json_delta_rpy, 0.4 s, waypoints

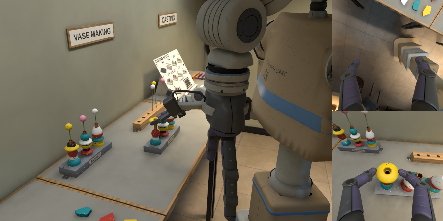R 428 -376 143, 77 -31 -56, -37 -93 0, 49, tips 0 -34 146, 0 32 146. L 324 369 370, 0 0 -100, 0 -100 0, 126, tips 0 75 146, 0 -74 147. Base. Camera 418 744 640, -3 -93 -38, -100 3 -1

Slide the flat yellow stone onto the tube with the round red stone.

{"right": {"position": {"x": -0.1, "y": 0.1, "z": -33.7}, "rotation": {"roll": 0.1, "pitch": -0.1, "yaw": 0.0}, "grip": 0.27, "thumb": {"thumb_x": 0.0, "thumb_y": 7.9, "thumb_z": -1.4}, "index": {"index_x": 0.0, "index_y": -11.1, "index_z": -2.1}}, "left": {"position": {"x": -0.4, "y": -0.2, "z": 0.2}, "rotation": {"roll": 0.1, "pitch": 0.1, "yaw": 0.0}}, "base": {"forward": 0.0, "left": 0.2, "turn_left": 0.0}}
